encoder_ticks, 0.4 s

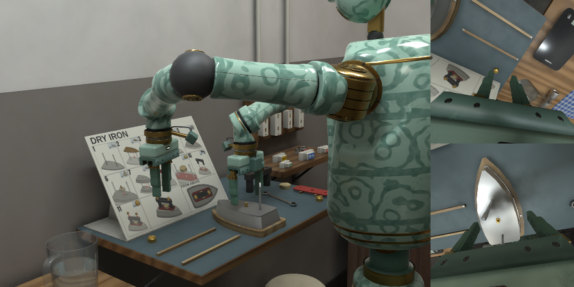R joints 85 7 -99 95 109 -95 129, 384 38 79, -3 2 -100, -18 -98 -1, 102. L joints 111 47 -120 96 -105 84 24, 496 283 152, 0 0 -100, -7 100 0, 36. Torso joints 373. Base. Camera -249 1285 525, 49 -84 -21, -87 -50 -3
3012,2126,920,3130,3285,962,3517,102,3309,2584,684,3136,855,3006,2320,36,373,0,0,2048

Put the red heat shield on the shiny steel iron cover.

3034,2312,892,3335,3258,973,3540,88,3310,2584,684,3136,855,3006,2320,36,373,0,0,2048
